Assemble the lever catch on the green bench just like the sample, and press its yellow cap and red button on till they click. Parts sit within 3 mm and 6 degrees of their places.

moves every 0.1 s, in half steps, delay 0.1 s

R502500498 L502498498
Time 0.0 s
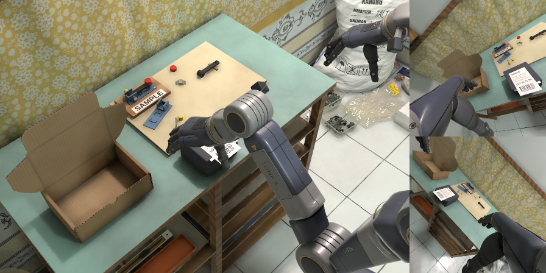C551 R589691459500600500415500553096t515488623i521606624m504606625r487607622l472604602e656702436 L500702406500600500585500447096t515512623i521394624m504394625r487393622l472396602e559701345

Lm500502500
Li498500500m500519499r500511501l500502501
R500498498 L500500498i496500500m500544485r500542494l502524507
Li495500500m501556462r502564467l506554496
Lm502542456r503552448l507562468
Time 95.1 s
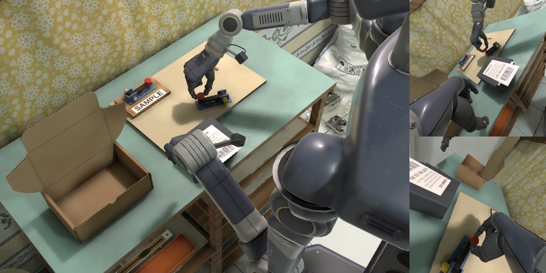C551 R497749496500600499411500453008t516530624i515562625m507545563r490543556l478541551e594680509 L493732418501600500532499405038t515490624i515416625m506457574r490460566l478461560e539731352

R502506500
R502504500
R500504498
hold
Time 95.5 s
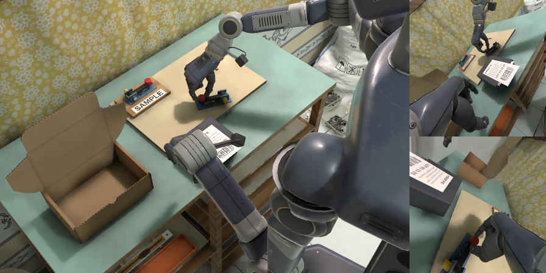C551 R497751496501600500412501453008t516530624i515562625m507545563r490543556l478541551e594681508 L493732418501600500532499405038t515490624i515416625m506457574r490460566l478461560e539731352

R502502498
R502502496
hold
hold
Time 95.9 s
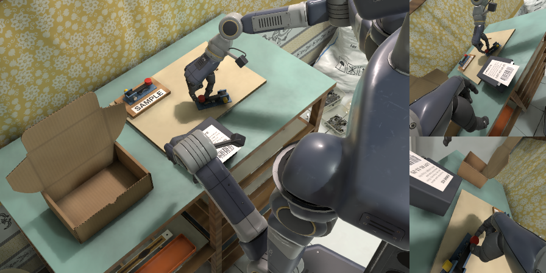C551 R497751496500600500412501453008t516530624i515562625m507545563r490543556l478541551e594681508 L493732418501600500532499405038t515490624i515416625m506457574r490460566l478461560e539731352

hold
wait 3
Rt501506499i501495499
Rt500499500i500499500
Rt500498500i500501500
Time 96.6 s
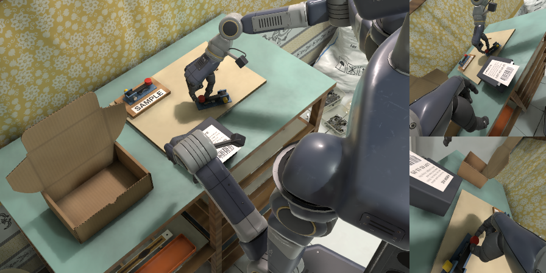C551 R497751496500600500412501453008t516530624i515562625m507545563r490543556l478541551e594681508 L493732418501600500532499405038t515490624i515416625m506457574r490460566l478461560e539731352

Rt500497500i500503500
Rt500497500i500504500
Rt500497500
Rt500496500
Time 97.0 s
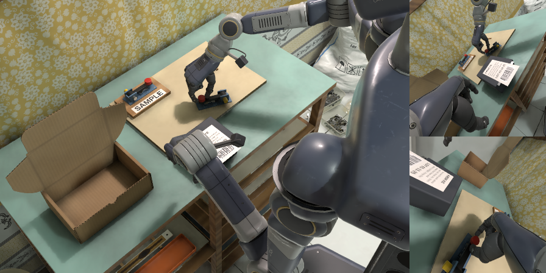C551 R497752496501600500412501453012t515528624i515565625m507545563r490543556l478541551e594681508 L493732418501600500532499405038t515490624i515416625m506457574r490460566l478461560e539731352

hold
hold
Rt501497501
R502494498
R502482498
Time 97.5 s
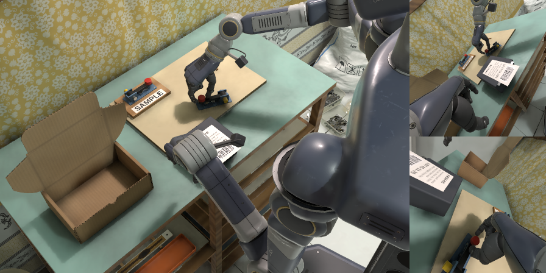C551 R497751496501600500412501453016t516525624i515567625m507545563r490543556l478541551e593681508 L493732418501600500532499405038t515490624i515416625m506457574r490460566l478461560e539731352

R510476504t500501500i500501500m500499503r500499502l500499502
R530480511m500499506r500497503l501497503
R532492513t499501500i500501500r500498506l500498505
R518502507i500501500m499500506r500499504
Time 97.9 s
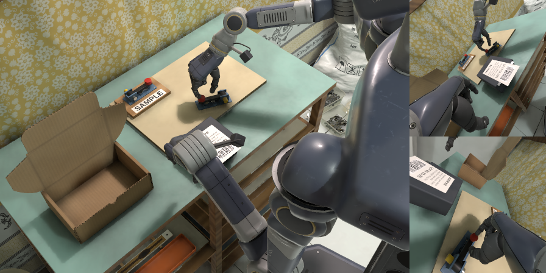C551 R501748498500600501412501453016t516524625i515568625m507544567r490541558l479539553e597680509 L493732418501600500532499405038t515490624i515416625m506457574r490460566l478461560e539731352

R504508500m499500505l500500503
R500512498m499500505r500501504
R500516498m500500502l501500502e494502500
R502520498m500500501r500500502
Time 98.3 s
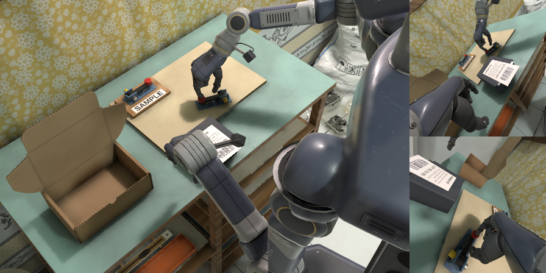C551 R502749498500600500412500453016t515524625i516568625m506543573r490541563l478539557e599681509 L493732417501600500532499405038t515490624i515416625m506457574r490460566l478461560e539731352

R504520500r500499501l501500502
R504520500i499503501r500499501l500500501
Ri499504501
hold
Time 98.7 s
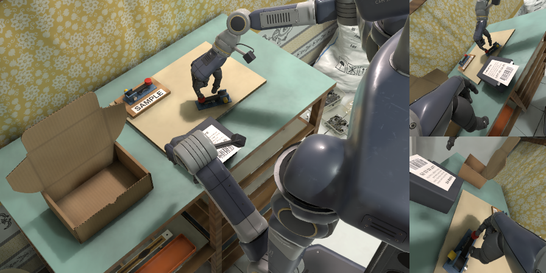C551 R502749498499600500412499453015t515524625i516566624m506543573r490540565l479539559e599681509 L493732417501600500532500405038t515490624i515416625m506457574r490460566l478461560e538732352

Ri499505502
Ri499506502
Ri499507502
hold
R506516500i499508502
